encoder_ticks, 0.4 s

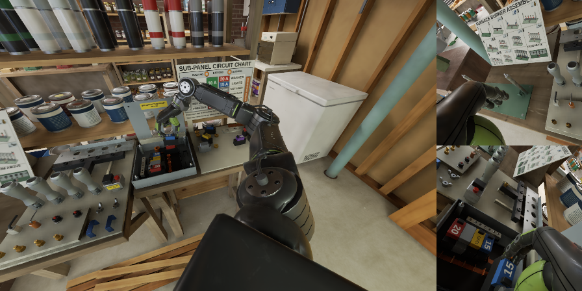R joints 60 73 -43 86 99 -74 -30, 497 -426 981, 1 1 -100, 79 61 1, 34, tips 15 23 124, 23 72 125, 6 72 125, -10 42 56, -22 42 51. L joints 102 30 -68 84 67 -96 49, 575 137 1145, 0 0 -100, -100 0 0, 96, tips 15 12 123, 21 -106 124, 4 -106 125, -13 -107 122, -28 -104 102. Torso joints 377. Base. Head -61 40. Camera 64 -77 1355, 37 -67 -64, -88 -48 0
2725,2883,1562,3025,3170,1208,1710,34,15,23,124,23,72,125,6,72,125,-10,42,56,-22,42,51,3203,2389,1278,3007,2813,955,2604,96,15,12,123,21,-106,124,4,-106,125,-13,-107,122,-28,-104,102,377,0,0,2048,1353,2502

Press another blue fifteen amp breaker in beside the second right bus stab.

2722,2838,1565,2960,3202,1171,1566,19,18,53,114,21,56,121,5,57,120,-10,42,56,-21,41,51,3204,2390,1278,3009,2814,954,2605,96,15,12,123,21,-106,124,4,-106,125,-13,-107,122,-28,-104,102,377,0,0,2048,1353,2502
